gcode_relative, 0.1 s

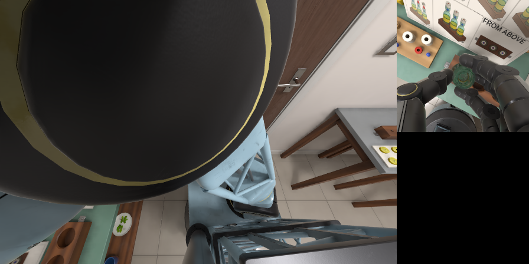R -174 705 208, -13 41 -90, 94 35 3, 30, tips 0 -27 176, 30 2 177, 0 27 179, -30 -5 175. Base. Head -5 58. Camera 9 198 672, 53 -5 -85, -9 -100 0

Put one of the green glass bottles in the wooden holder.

G91 G1 X0.0 Y0.0 Z-2.3 A0.0 B0.0 C0.0 S15.5
